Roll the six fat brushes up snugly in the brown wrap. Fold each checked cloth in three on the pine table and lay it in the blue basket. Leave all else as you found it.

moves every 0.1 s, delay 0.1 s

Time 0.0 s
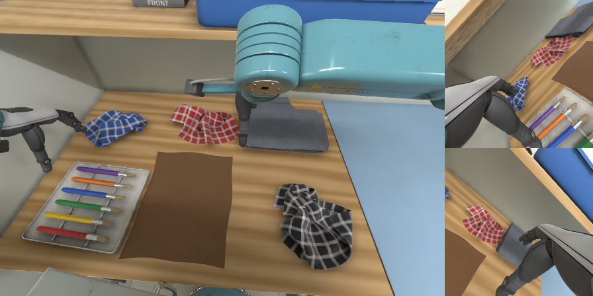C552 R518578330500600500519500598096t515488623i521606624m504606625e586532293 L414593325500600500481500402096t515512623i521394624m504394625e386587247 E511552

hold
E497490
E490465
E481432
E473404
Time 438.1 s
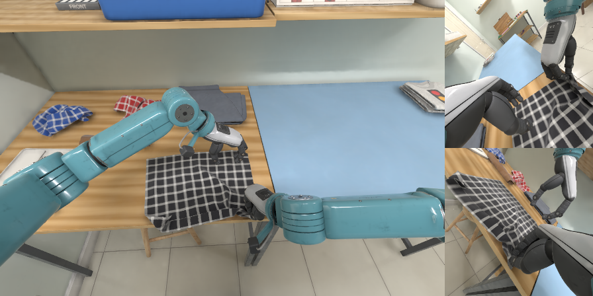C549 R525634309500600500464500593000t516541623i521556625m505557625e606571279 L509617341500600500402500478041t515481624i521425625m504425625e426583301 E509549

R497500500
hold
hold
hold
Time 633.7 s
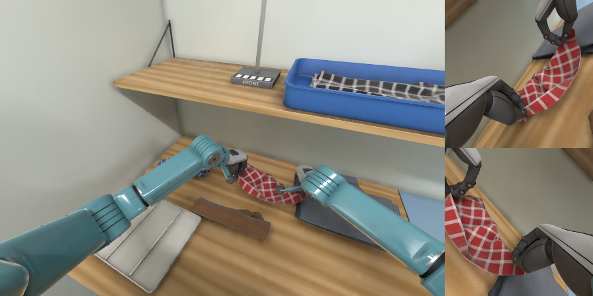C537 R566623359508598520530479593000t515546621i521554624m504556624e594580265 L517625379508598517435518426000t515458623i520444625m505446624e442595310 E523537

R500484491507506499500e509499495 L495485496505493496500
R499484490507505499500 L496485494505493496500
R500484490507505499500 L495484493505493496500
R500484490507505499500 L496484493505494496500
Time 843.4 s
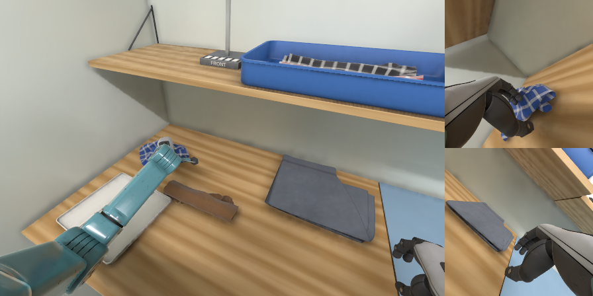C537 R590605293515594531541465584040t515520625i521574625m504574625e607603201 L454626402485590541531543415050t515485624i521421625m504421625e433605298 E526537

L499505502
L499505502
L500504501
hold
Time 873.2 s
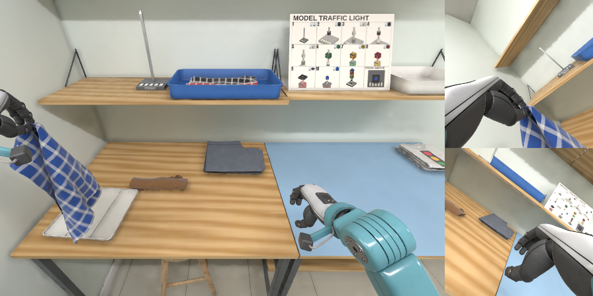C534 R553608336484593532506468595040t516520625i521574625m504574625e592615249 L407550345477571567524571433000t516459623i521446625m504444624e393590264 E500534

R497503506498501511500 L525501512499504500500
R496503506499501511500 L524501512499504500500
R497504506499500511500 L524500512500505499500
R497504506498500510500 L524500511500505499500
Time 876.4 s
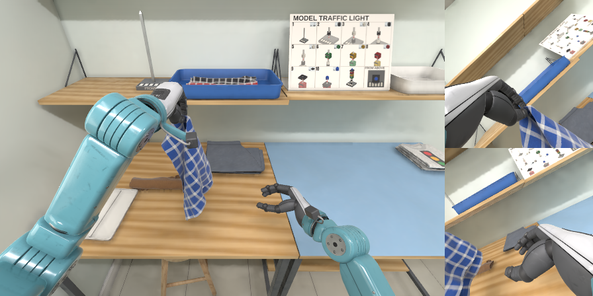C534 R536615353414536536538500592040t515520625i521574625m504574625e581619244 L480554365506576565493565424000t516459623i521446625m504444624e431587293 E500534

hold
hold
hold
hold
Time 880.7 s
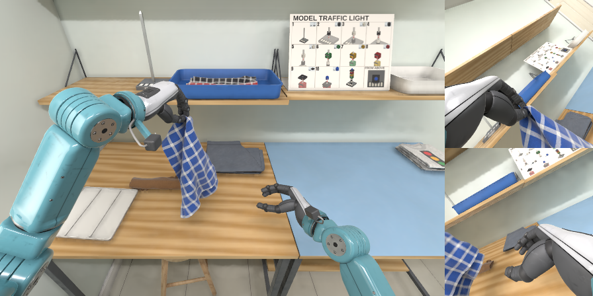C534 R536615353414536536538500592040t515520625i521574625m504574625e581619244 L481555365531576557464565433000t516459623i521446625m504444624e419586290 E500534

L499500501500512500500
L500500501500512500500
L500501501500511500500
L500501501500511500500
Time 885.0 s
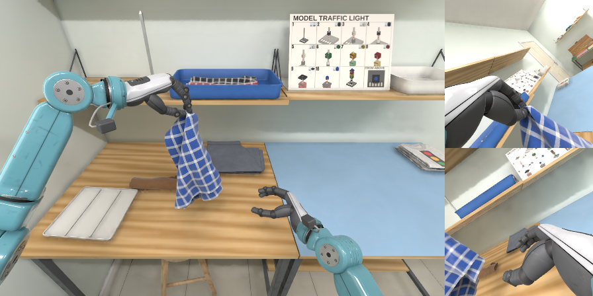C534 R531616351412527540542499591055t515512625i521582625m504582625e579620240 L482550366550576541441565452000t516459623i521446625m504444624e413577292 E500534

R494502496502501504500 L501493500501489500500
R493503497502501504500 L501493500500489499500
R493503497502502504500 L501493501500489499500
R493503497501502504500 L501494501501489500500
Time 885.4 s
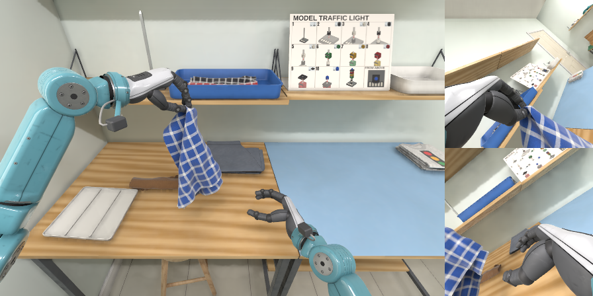C534 R529617349412521543544499590055t515512625i521582625m504582625e576621237 L482548366544576548449565444000t516459623i521446625m504444624e413577292 E500534

R494503496501501504500 L500494500501489500500
R494503496502501504500 L501493500500489500500
R494503496502501504500 L501493500500489500500
R493503497502502504500 L501493501500489500500
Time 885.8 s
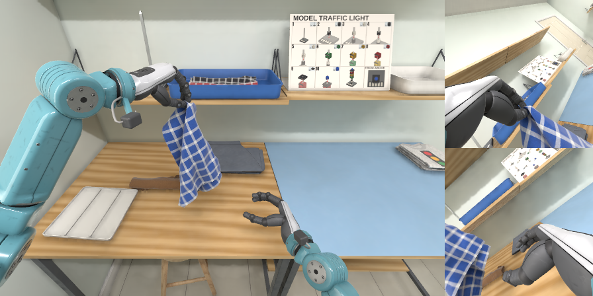C534 R526618348412514545545500589055t515512625i521582625m504582625e574621235 L482545367536575555459566437000t516459623i521446625m504444624e416577293 E500534

R493503497502502504500 L501494501500489499500
R493503497502502504500 L501494501501489499500
R493503497502501504500 L501494500501489500500
R492503497502501504500 L501494500500489500500
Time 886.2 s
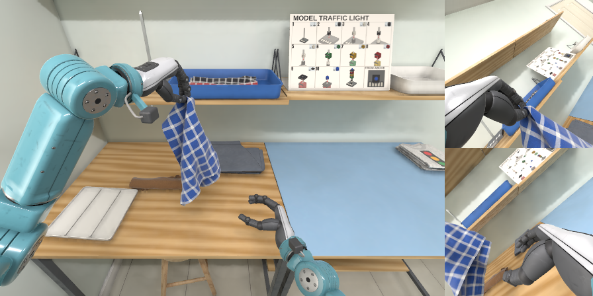C534 R523619347412508547547500588055t515512625i521582625m504582625e573621233 L482542367527575561470566432000t516459623i521446625m504444624e420576296 E500534

R492503497502502504500 L501495501500489500500
R492503497502502504500 L501495501501489500500
R492503498502502503500 L500495500501489500500
R493503498502502503500 L501494501500489500500
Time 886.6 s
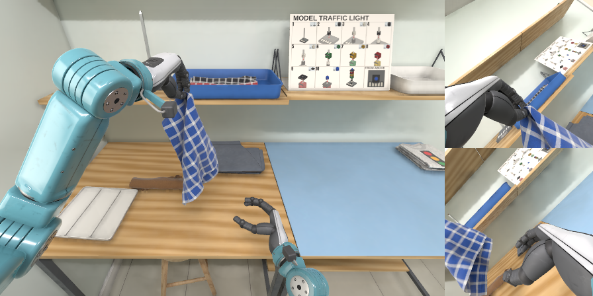C534 R520620346413502550550500587055t515512625i521582625m504582625e571621232 L482540368516574565482567428000t516459623i521446625m504444624e425575298 E500534

R492503497503502503500 L501495501500489500500
R491503497503502504500 L501495501500489501500
R492503498502502504500 L500495501501489501500
R492503498502502503500 L500495501501488500500
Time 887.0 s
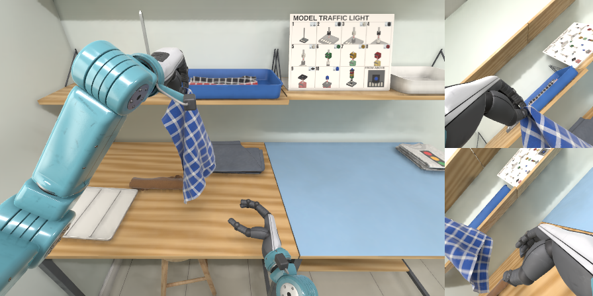C534 R516621345415495553553500585055t515512625i521582625m504582625e570621232 L482538368505574567493567426000t515459623i521446625m504444624e430572300 E500534

R491503498502502503500 L501495501500489500500e511490506
R491503498502502504500 L501495501500489500500e506485506
R491503498502502504500 L501495501500489500500e504482506
R492503498502502503500 L501495501501489500500e507484505
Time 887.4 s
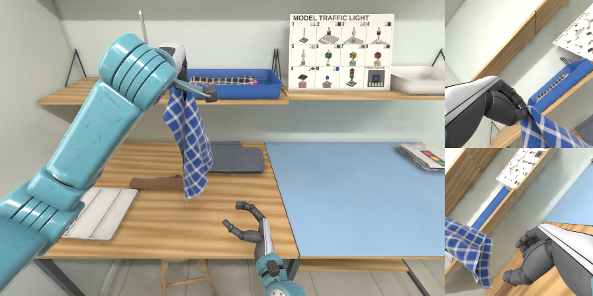C534 R512622344417488555556500583055t515512625i521582625m504582625e568621233 L481536369493574567508568427000t515459623i521446625m504444624e434566303 E500534

R492503498502502503500 L501495501501489500500
R491503498502503503500 L500495501500489500500
R491504497502502503500 L500495502500489500500
R492503497502502503500 L500495502500490500500
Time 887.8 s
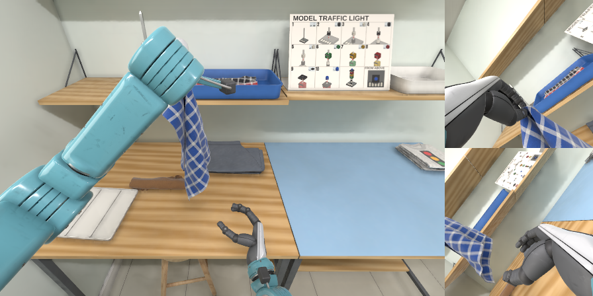C534 R509624343420483557558500581055t515512625i521582625m504582625e565621234 L481534370482573566520568429000t515459623i521446625m504444624e439562305 E500534

R494503499502502503500 L501496501501492500500
R495502499 L501497500501494500500
R496501499501501502500 L500498501500495500500
hold
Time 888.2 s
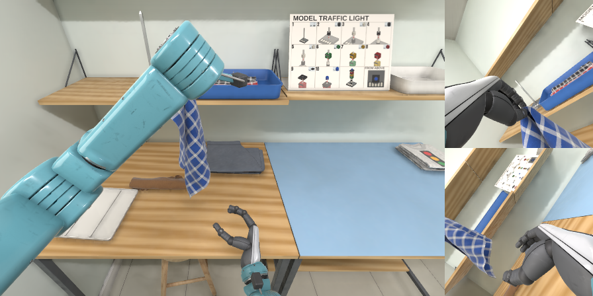C534 R507624342422480559560500580055t515512625i521582625m504582625e564621235 L481532370476573564525568432000t515459623i521446625m504444624e443559305 E500534

hold
hold
hold
hold
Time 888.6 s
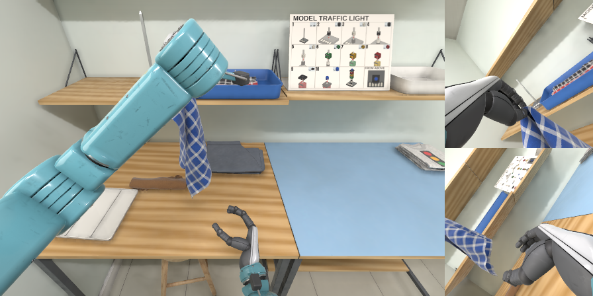C534 R507624342422479559560500580055t515512625i521582625m504582625e563621235 L481533370476573564526568432000t515459623i521446625m504444624e444559306 E500534

hold
hold
hold
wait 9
Re506501503
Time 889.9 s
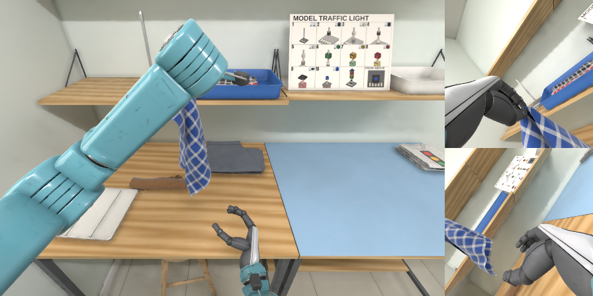C534 R507624342422479559560500580055t515512625i521582625m504582625e564621235 L481533370476573564526568432000t515459623i521446625m504444624e444559306 E500534

Re513500508
Re518499513
Re520497516
Re521496518
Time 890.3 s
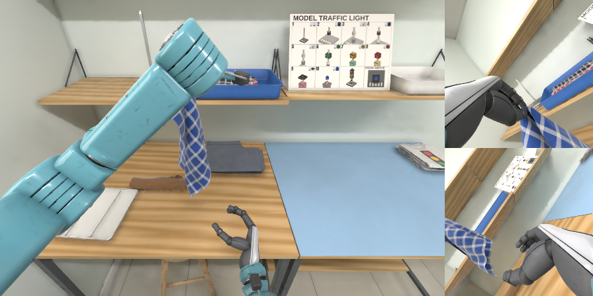C534 R507624342422479559560500580055t515512625i521582625m504582625e570621240 L481532370476573564526568432000t515459623i521446625m504444624e444559306 E500534

Re521495520
Re521494522 L500500500
Re520492524
Re518490526
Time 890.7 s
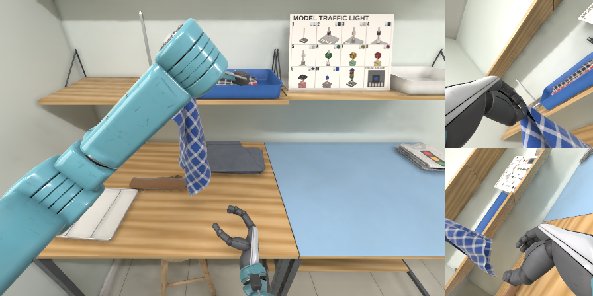C534 R507624342422479559560500580055t515512625i521582625m504582625e579618249 L481532370476573564526568432000t515459623i521446625m504444624e444559306 E500534

Re517488527
Re515487528
Re512485528
Re509484528
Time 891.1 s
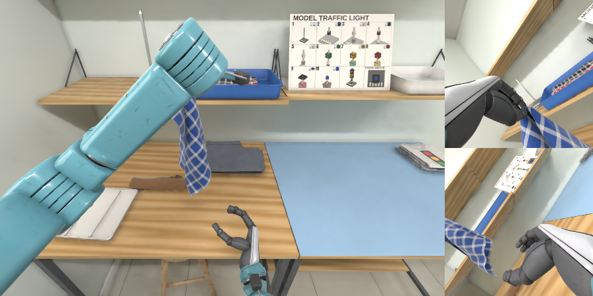C534 R507624342422479559560500580055t515512625i521582625m504582625e585613261 L481532370476573564526568432000t515459623i521446625m504444624e444559305 E500534

Re507483529
Re505482529
Re502481528
Rt500503500i500498500m500498500e499481526
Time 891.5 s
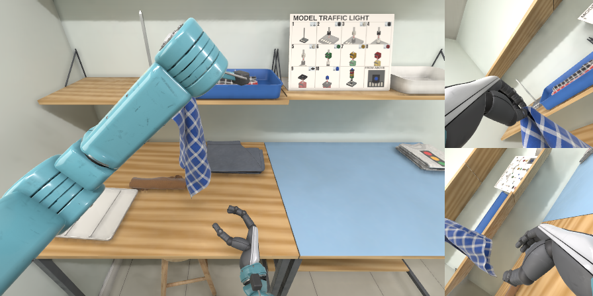C534 R507624342422479559560500580055t515512625i521582625m504582625e587605273 L481532370476573564526568432000t515459623i521446625m504444624e444559306 E500534

R498500501t500506500i500495500m500495500
R497500502500501500500
R494499502500502500500t499500500i500499500m500499500
R492499502500504499500t500504499i500497500m500499500e489502503
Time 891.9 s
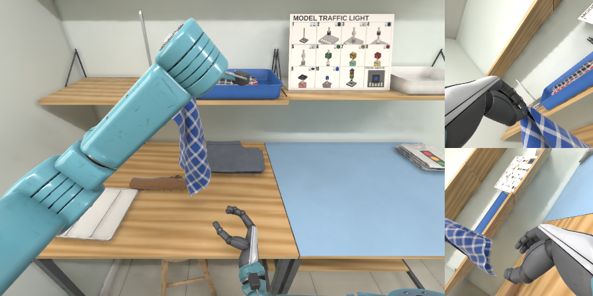C534 R505624343423479561562500578047t515516625i521578625m504578625e585603277 L481532370476573564526568432000t515459623i521446625m504444624e444559306 E500534

R490499503500505499500t500501500i500499500m500498500
R489498503500505500500t500503500i500498500m500499500
R489498504500505500500t500508499i500495499m500497499
R489498504500506500500t500502500i500499500m500499500
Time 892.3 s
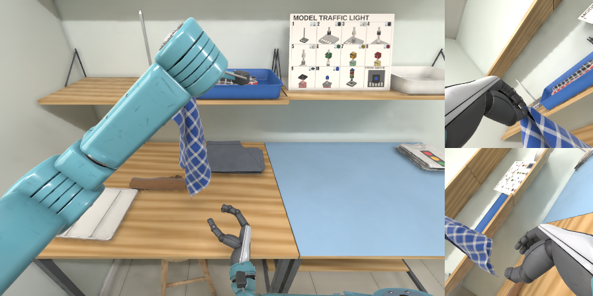C534 R502623345427479566567500574041t515520624i521575625m504576625e579604277 L481532370476573564526568432000t515459623i521446625m504444624e444559306 E500534

R489498504500506500500t500498500
R488499503500505500500
R488499504500505500500
R489498504500506500500
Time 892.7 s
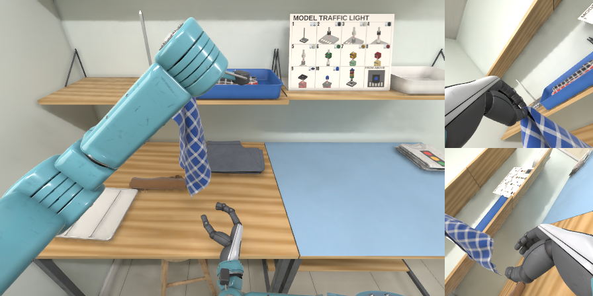C534 R497623347433479571573500569042t515519624i521575625m504575625e570606277 L481532370476573564526568432000t515459623i521446625m504444624e444559306 E500534

R489498504500505500500
R489498504500505500500
R490498505500505500500
R490498506500504500500
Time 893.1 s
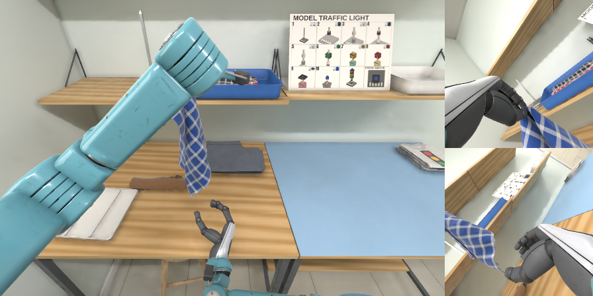C534 R492622349439479577578500562042t515518624i521575625m504575625e562607276 L481532370476573564526568432000t515459623i521446625m504444624e444559306 E500534

R490497507499503500500
R490497507499503500500e483495504
R490497508500503500500
R491497508
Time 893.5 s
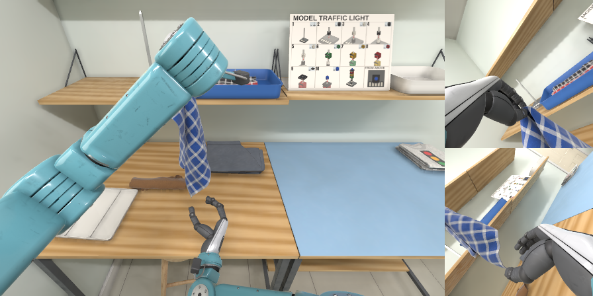C534 R488621352442479579581500559042t515518624i521575625m504575625e554605277 L481532370476573564526568432000t515459623i521446625m504444624e444559306 E500534

R492497509500502500500
R492496510
R491496510
R492496510
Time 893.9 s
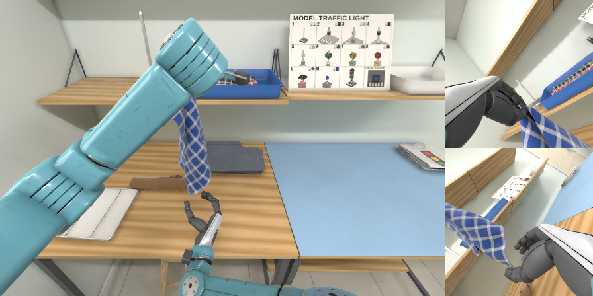C534 R485619356444479580582500558042t515518624i521575625m504575625e548603278 L481532370476573564526568432000t515459623i521446625m504444624e444559306 E500534

R493496510
R494497510
R495498507
R497499504
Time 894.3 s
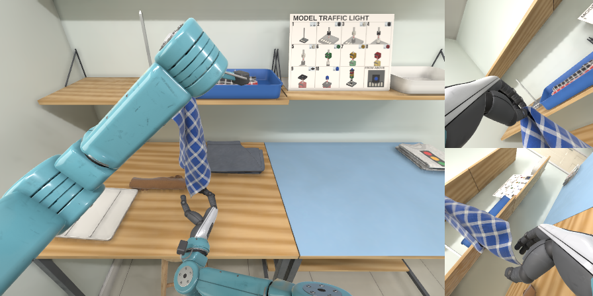C534 R482618360444479580582500558042t515518624i521575625m504575625e544601279 L481532370476573564526568432000t515459623i521446625m504444624e444559306 E500534

R498499502
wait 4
Rt500501500
Rt500505500i500497500m500499500
Rt500501500i500499500
Rt500503500i500498500m500499500
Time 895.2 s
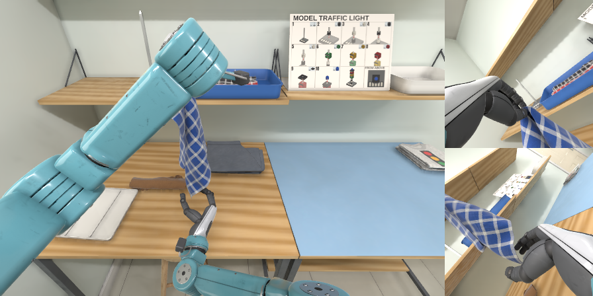C534 R482617360444479580582500558038t515521624i521574625m504574625e543600279 L481532370476573564526568432000t515459623i521446625m504444624e444559306 E500534

Rt500508499i500495500m500497500
Rt500501500i500499500m500500501
R499500499t500504500i500497500m500498500
Rt500499500
Rt500501500
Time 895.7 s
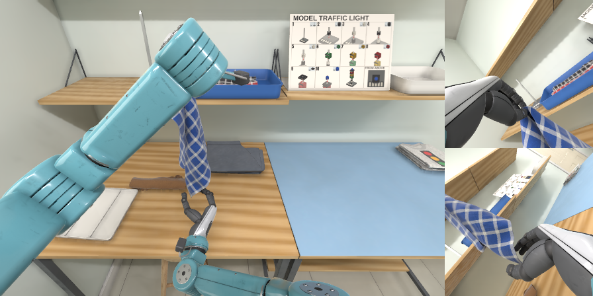C534 R481617360444479580582500558032t515525624i521570625m504573625e543600279 L481532370476573564526568432000t515459623i521446625m504444624e444559306 E500534

Rt500506499i500495499m500497499
Rt500502500i500497500m500496500
Rm500496500
Rt500498501i500502501m500501501
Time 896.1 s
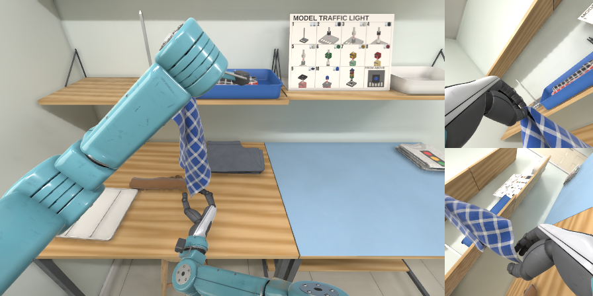C534 R481617360444479580582500558025t515528624i521567625m504568625e543600279 L481532370476573564526568432000t515459623i521446625m504444624e444559306 E500534

Rt500504500i500498500m500500499
R499500500t500500501i500498500m500499500
R499500499t500503500i500496500m500495500
Rm500496501
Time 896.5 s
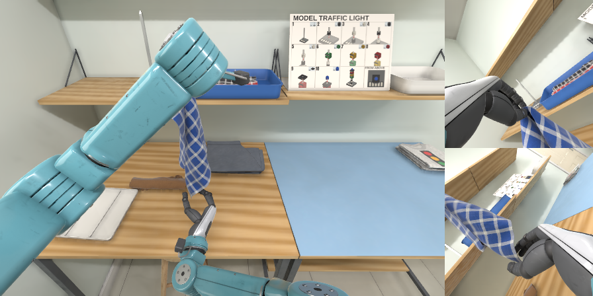C534 R481617360444479580582500558021t515529625i521564625m504566625e543600278 L481532370476573564526568432000t515459623i521446625m504444624e444559306 E500534

Rt500501500i500499500m500499500
Rt500506499i500497499m500500499
Rt500501500i500498500m500498500
Rt500503500i500497500m500496500
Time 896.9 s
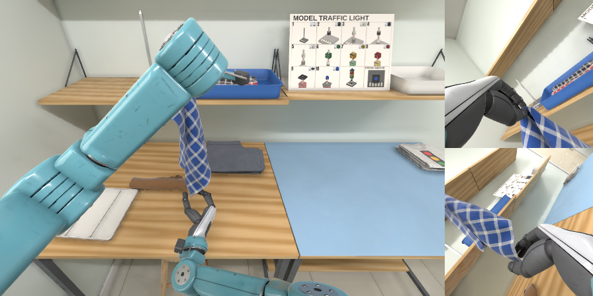C534 R481617360444479580582500558016t515532624i521562625m504565625e543600278 L481532370476573564526568432000t515459623i521446625m504444624e444559306 E500534

hold
Rt500502500m500500499
R499500500t500508498i500495499m500499500
Rt500502500i500498500m500496500
Rt500501500i500498500m500496500
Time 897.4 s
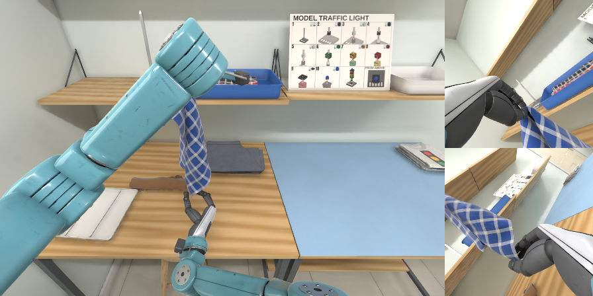C534 R481618360444479580582500558008t515537624i521558625m504562625e542600278 L481532370476573564526568432000t515459623i521446625m504444624e444559306 E500534

R500500499t500497501i500501501m500498501
Rt500503499i500498499m500501500
Rt500500501i500499500m500499500
Rt500502499i500498499
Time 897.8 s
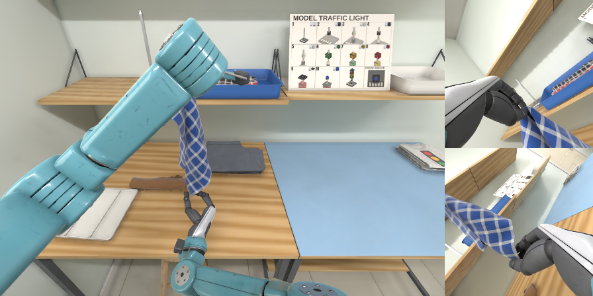C534 R481617360444479580582500558006t515537624i521557625m504559625e543601278 L481532370476573564526568432000t515459623i521446625m504444624e444559306 E500534

Rt500505498i500496499m500497499
R499500500t500503500i500497500m500497500
Ri500498501m500496500
Ri500498501m500496501
Rt500503500i500496500m500496500
